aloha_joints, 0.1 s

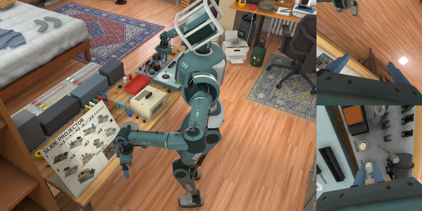R joints 77 102 -110 83 -82 58 -82, 234 -646 44, 0 1 -100, 87 -50 0, 21. L joints 119 83 -130 101 91 -78 16, 390 467 150, 0 0 -100, 1 100 0, 110. Torso joints 450. Base. Camera 218 1213 1201, 3 -75 -67, -100 -3 -1
[2.069, 1.447, -2.266, 1.765, 1.595, -1.363, 0.284, 1.00, 1.345, 1.782, -1.922, 1.454, -1.428, 1.009, -1.428, 0.19, 0.450, 0.000, 0.000, 0.000]

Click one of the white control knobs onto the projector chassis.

[2.069, 1.446, -2.266, 1.765, 1.595, -1.363, 0.285, 1.00, 1.339, 1.770, -1.937, 1.442, -1.417, 0.991, -1.433, 0.00, 0.450, 0.000, 0.000, 0.000]
